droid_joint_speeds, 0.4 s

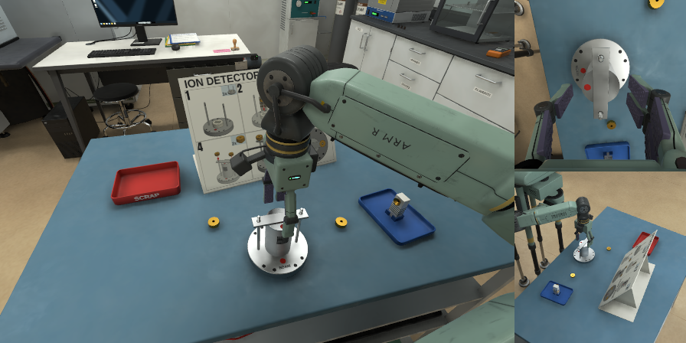R joints 86 107 -62 126 -59 101 -47, 541 -103 131, 0 0 -100, 100 7 0, 74. Torso joints 530. Base. Head -9 40. Camera 240 -13 489, 76 -11 -64, -15 -99 0

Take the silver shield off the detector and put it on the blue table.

[0.01, -0.09, -0.14, 0.11, -0.14, -0.09, 0.02, 0.38, 0.000, 0.000, 0.000, 0.000, 0.00, 0.00]
